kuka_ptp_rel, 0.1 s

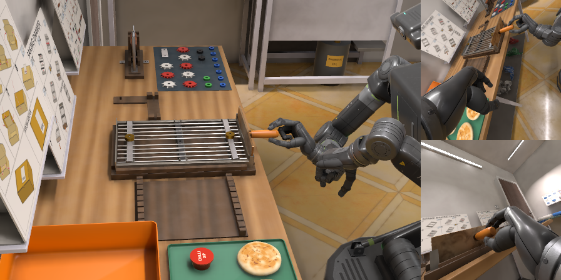R joints 44 12 -68 110 -85 -93 118, 527 -48 877, 100 1 0, 1 -68 73, 18, tips 14 29 124, 24 63 125, 6 61 125, -10 41 58, -21 40 52. L joints 119 77 -74 102 113 -84 -19, 470 342 971, 0 0 -100, -64 77 0, 21, tips 15 -21 124, 15 -72 126, 6 -44 74, -10 -40 66, -21 -39 60. Torso joints 129. Base. Camera 930 1404 1803, -12 -83 -54, -99 11 5

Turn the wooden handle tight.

R: PTP_REL {A1 -1.24, A2 -3.90, A3 2.92, A4 0.32, A5 2.47, A6 -2.16, A7 6.66}
R: GRIP(2.7)
L: PTP_REL {A1 0.07, A2 -0.01, A3 0.04, A4 0.02, A5 0.01, A6 -0.06, A7 0.06}
L: GRIP(21.8)
